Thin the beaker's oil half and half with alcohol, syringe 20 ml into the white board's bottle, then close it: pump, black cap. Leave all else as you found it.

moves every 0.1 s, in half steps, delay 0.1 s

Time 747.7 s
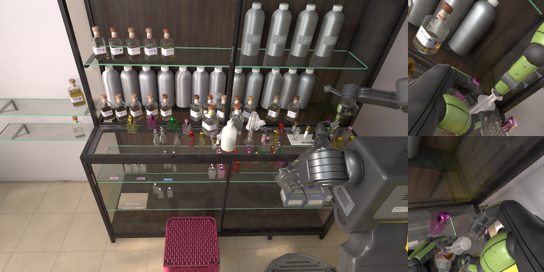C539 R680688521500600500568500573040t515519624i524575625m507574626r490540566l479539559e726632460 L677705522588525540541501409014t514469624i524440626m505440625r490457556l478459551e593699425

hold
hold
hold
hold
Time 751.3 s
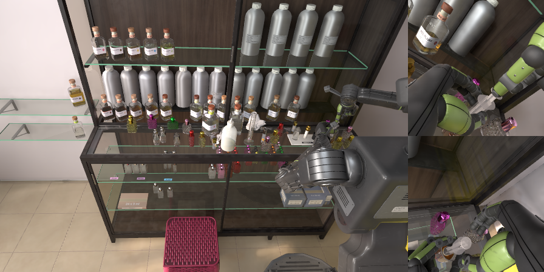C539 R680688521500600500568500573040t515519624i524575625m507574626r490540566l479539559e726632460 L677705522588525540541501409014t515469624i523440626m505440625r490457556l478459551e593699425

R498504498
R498508498t500501500i500499500m500499500
R498512498t500504500i500498500m500497499r500500499
R498516498t500501500i500498500m499500500r499500500 Lt502477492m501509496
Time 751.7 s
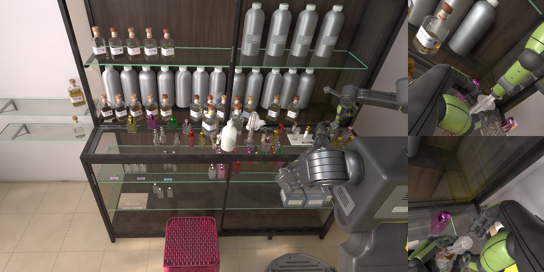C539 R679690521500600500568500573033t515523624i524572625m507570626r490540566l479539559e725634460 L677705522588525540541501409014t515469624i523440626m505440625r490457556l478459551e593699425

R498520500t500505499m500497499r500500499
R498518500t500499500i500501500m500501500r500500501
R498516498i500499500
R498510498
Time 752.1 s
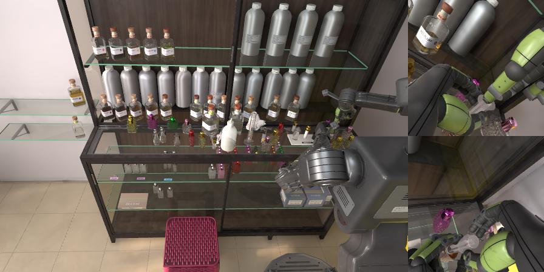C539 R679695521500600500568500573028t515526624i524570625m506568625r490540566l479539559e725636460 L677705522588525540541501409014t514469624i523440625m507440625r490457556l478459551e593699425

R500504498i500499500
R500500498
Rt500505500i500495500m500495500
Rt500501500i500499500m499500500
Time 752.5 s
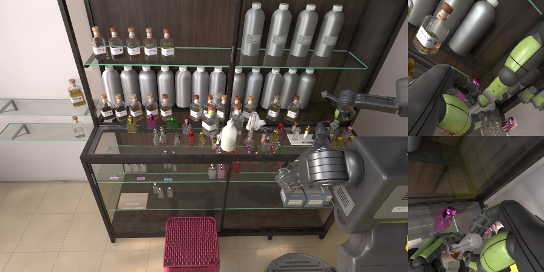C539 R679696521500600500568500573030t515524624i523569625m507569625r490540567l479539559e725637460 L677705522588525540541501409014t514469624i523440625m507440625r490457556l478459551e593699425

Rt500507499i500497499m500497499r500500498l500501499
Rt500504500i500496500m500496500r500500499l500501500
Ri500496500m500496500
Rt500502501m500497501r500500501l500500501
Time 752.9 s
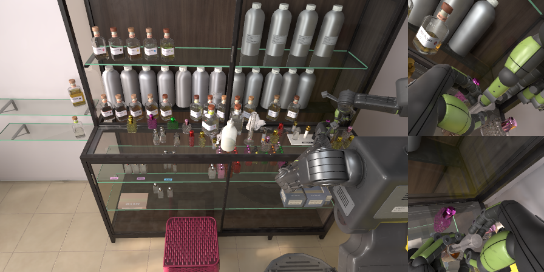C539 R679696521500600500568500573020t515530624i524564625m506565625r490540565l479539559e725637460 L677705522588525540541501409014t514469624i523440625m507440625r490457556l478459551e593699425

Rt500503500i500496500m500496500
Rt500503500i500496500m500496500
Rt500503499i500499500m500498499
Rt500510498i499497499m500496499r500501498l501500498
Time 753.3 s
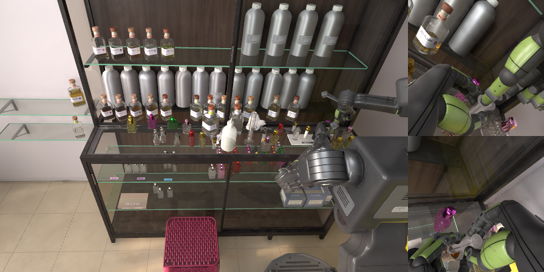C539 R679696521500600500568500573012t516533624i524560625m506560625r490540566l478539560e725637460 L677705522588525540541501409014t514469624i523440625m507440625r490457556l478459551e593699425

Rt500502500i500499500m500499500r500500499l501500500
Rt500506498i500496499m500497499r500500498l500500498
Rt501511496i499494498m500495498r500500497l500500497
Rm500494498
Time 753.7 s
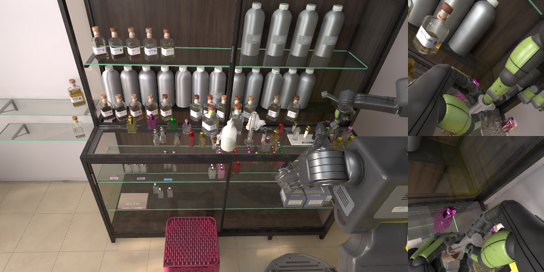C539 R679696521500600500568500573006t516537623i523558625m506559624r490540565l479539558e725637460 L677705522588525540541501409014t515469624i523440626m507440625r490457556l478459551e593699426

Ri499495499r500500497
Rt500504499i500497499m500497499r500500497l501501498
Rt500503499l501501498
Rt500503499m500499499r500500497l501501498
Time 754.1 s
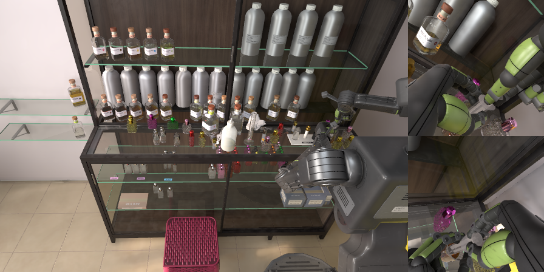C539 R679696521500600500568500573004t516539623i523557625m506557624r490540561l479540555e725637460 L677705522588526540541501409014t515469624i523440626m507440625r490457556l478459551e592699426

R498494498t500503499r500501497l500500498
R498490498i499498500m500499500l500500498
R498488498
R498486498r499501499l500501499
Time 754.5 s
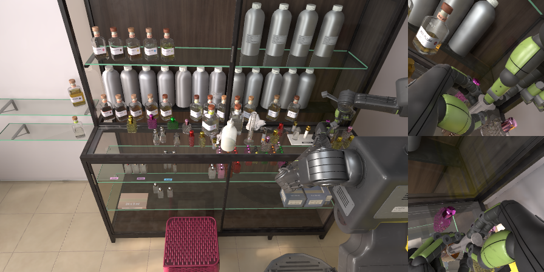C539 R679695521500600500568500573005t516538623i523558625m506557624r490541558l479540552e725636460 L677705522588525540541501409014t515469624i523440626m507440625r490457556l478459551e592699426

R500486498
R500486498
R498486498
R498486498
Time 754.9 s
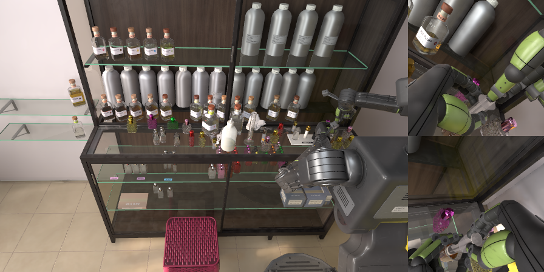C539 R679693521500600500568500573005t516538623i523558625m506557625r490542557l478541552e725635460 L677705522588525540541501409014t515469624i523440626m507440625r490457556l478459551e592699426

R498488498t500503500i500496499r500501500
R500488498t500502500
R500490498i500497499l500500501
Rt500502499m500499500r500500501
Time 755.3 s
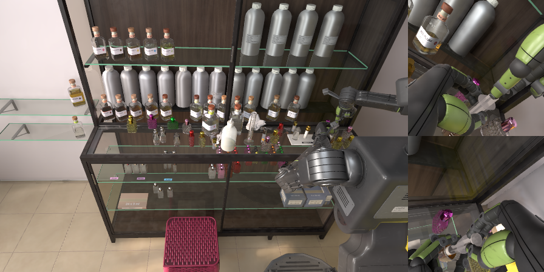C539 R679691521500600500568500573006t515536624i524557625m506557625r490542557l478541552e725635460 L677705522588525540541501409014t515470624i523440626m507440625r490457556l478459551e592699425

Rt500501500i499499500m500501501r500499502l501499502
Rm500501500r500499503l501499502
Rt499500500i500499500m500501500r500499503l501499503
Rr500499503
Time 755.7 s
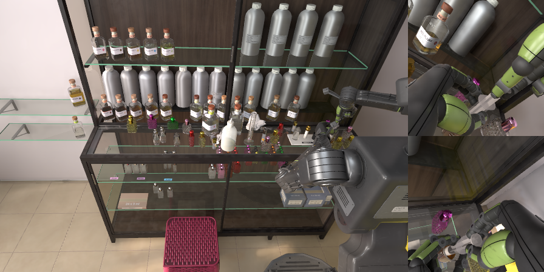C539 R679691521500600500568500573007t515536624i523558625m506558625r490541560l479540554e725634460 L677705522588525540541501409014t515470624i523440626m507440625r490457556l478459551e593699425

Ri500499500r500499503l500499502
Rl500499502
Rt501500500r500500502
R498494498i500500499 Li499512496m499509496
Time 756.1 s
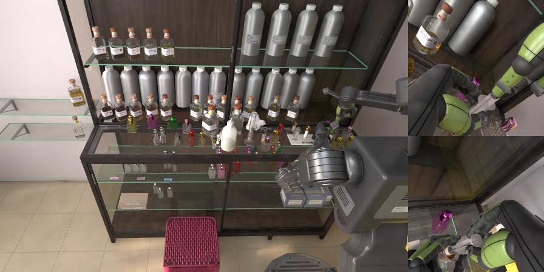C539 R679691521500600500568500573008t515535624i524558626m506558625r490540563l478539557e725634460 L677705522588525540541501409014t515470624i523440625m507440625r490457556l478459551e593699425

R498490498l501500501
R498486498r500500501
R500486498
R500486498t500503499i500499500
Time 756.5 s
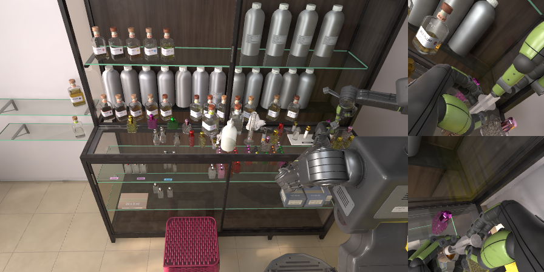C539 R679690521500600500568500573009t515534624i524559625m506558625r490540564l479539558e725634460 L677705522588525540541501409014t515469624i524440626m507440625r490457556l478459551e593699425

R500484498t500504499i500498500m500499500r500500499l500500499
R498484498r500500498
R498484498l500501498
R498484496
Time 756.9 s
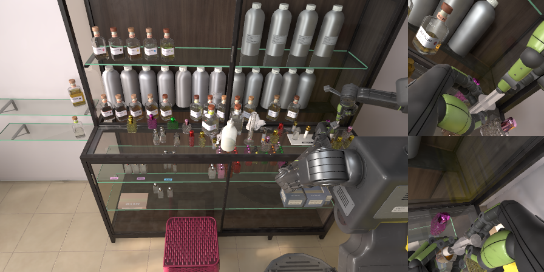C539 R679688521500600500568500573009t515535624i524559625m506558625r490540563l479539557e725633460 L677705522588525540541501409014t515469624i524440626m507440625r490457556l478459551e592699426

R500484496t500502500
R500486498t500501500
R498486498i499499500m500500499r500500501l500499501
R498486498
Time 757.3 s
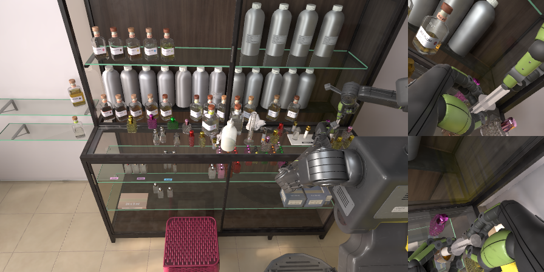C539 R679685521500600500568500573009t515534625i524558626m506558625r490540563l479540556e726632460 L677705522588525540541501409014t515469624i524440626m507440625r490457556l478459551e592699426

R498484498e498490500
R500484498m500500501r500500501l501500501e498490500
R500484498e498492500
R500486496r500500501e498492500
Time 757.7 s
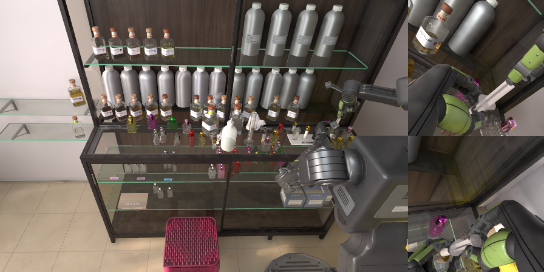C539 R679683521500600500568500573010t515534625i524559626m506559625r490540564l479539557e726630460 L677705522588525540541501409014t515469624i524440626m507440625r490457556l478459551e593699425

R500484496t500501499m500499499l500500501
R498484498
R498486498
R498486498
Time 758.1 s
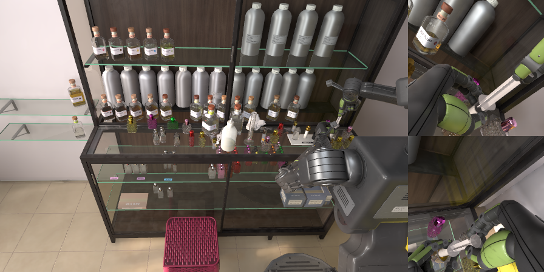C539 R679680521500600500568500573010t515534624i524559626m506558625r490540564l479539558e726628460 L677705522588525540541501409014t515469624i524440626m507440625r490457556l478459551e593699425

R500484498t501503500
R500484498t501505499i500498499m500499500r500500499l500500499
R500484498r500500498l500501498
R498488498t500504499
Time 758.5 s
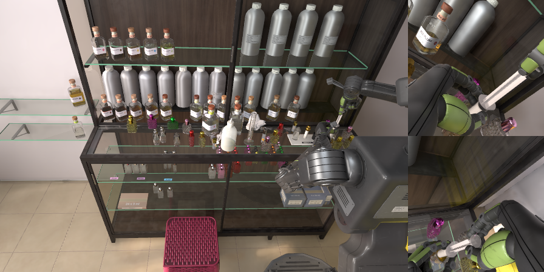C539 R680678521500600500568500573009t516534624i524559626m506559625r490540564l479539558e726627460 L677705522588525540541501409014t515469624i524440626m507440625r490457556l478459551e593699425

Rt500502499
hold
Rt500502500
Rr500500501l501499501
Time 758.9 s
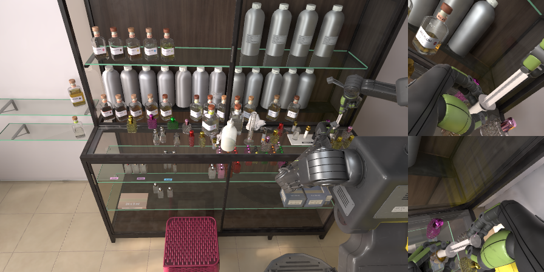C539 R679677521500600500568500573010t515534624i524559626m506559626r490540563l478540557e726627460 L677704522588525540541501409014t515469624i524440626m507440625r490457556l478459551e593699426

Rt501504499
Rt501503499
hold
hold
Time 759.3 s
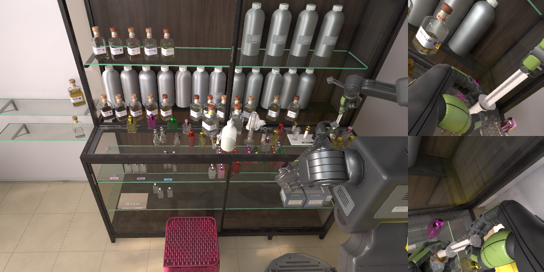C539 R679677521500600500568500573010t516534624i524559626m506559626r490540564l479539557e726627460 L677704522588525540541501409014t515469624i524440626m507440625r490457556l478459551e593699425

Rt500502500i500499500
hold
hold
Rt500502499m500500499r500500501
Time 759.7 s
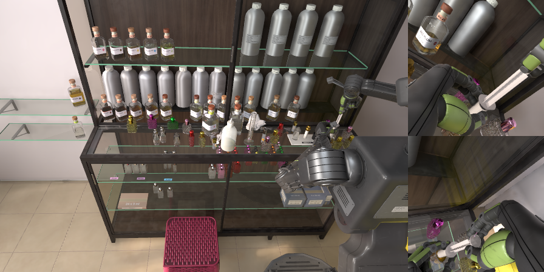C539 R679677521500600500568500573010t516534625i524559626m506559626r490540564l479539557e726627460 L677705522588525540541501409014t515469624i524440626m507440625r490457556l478459551e593699425

Rl500500501
hold
Rm500499500
R500496496t500501500i500499500
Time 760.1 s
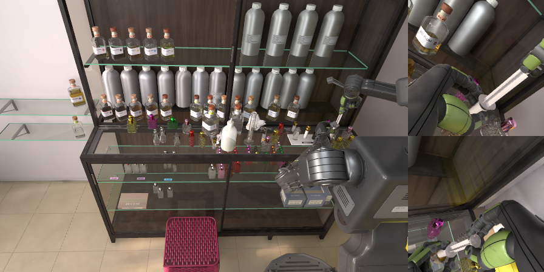C539 R679677521500600500568500573011t516534624i524559626m506559625r490540564l479539558e726627460 L677705522588525540541501409014t515469624i524440626m507440625r490457556l478459551e593699425

Rt500501500i500499500m500499500
Rt500498500i500502500m500502500
Rt500496500i500504500m500504500l500500499
R498496498t500492500i500510500m500509500l500500499
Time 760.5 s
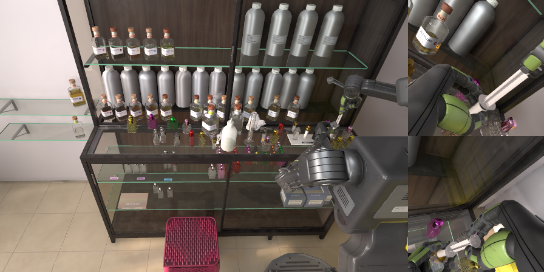C539 R680677521500600500568500573013t516532625i524560626m506560626r490540564l479539558e726627460 L677705522588525540541501409014t515469624i524440626m507440625r490457556l478459551e593699425

Rt500487499i499513499m500514499r500500501l500500501
Rt500490499i499510499m500510499
Rt500495500i500504500m500505500
Rr500500501 Lt503477492
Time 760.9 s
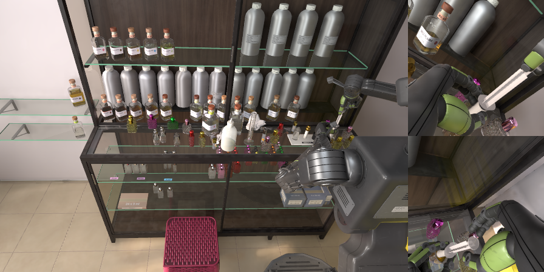C539 R680677521500600500568500573038t515520624i524573625m506573625r490540565l479539559e726627460 L677705522588526540541501409014t515469624i524440626m507440625r490457556l478459551e593699425

Ri500499500m500499500
hold
R498492498
R498486498
